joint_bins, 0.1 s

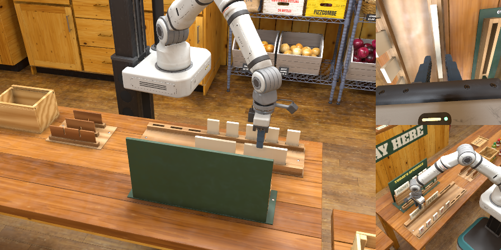R joints 39 45 86 0 48 -45, 537 -384 109, 0 0 -100, 11 -99 0, 26. Torso joints 546. Base. Camera 735 -1455 885, -32 77 -55, 93 38 -2

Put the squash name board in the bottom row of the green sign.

128 130 128 128 126 128 60 128 128 128 128
